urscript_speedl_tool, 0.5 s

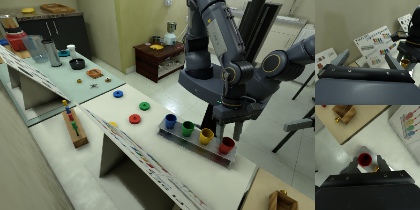R 266 411 327, 9 94 -34, -97 0 -26, 58. L 360 250 204, -98 7 -20, -17 35 92, 110. Base. Camera 1329, 3 64 77, 100 -5 0

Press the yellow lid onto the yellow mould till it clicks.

speedl(in_tool([-0.088, 0.202, -0.066, -0.15, 0.00, 0.39]), a=5) # right
rq_move(82) # right
speedl(in_tool([0.000, 0.000, 0.000, 0.00, 0.00, 0.00]), a=5) # left
rq_move(0) # left
set_base([0.000, 0.000, 0.000])
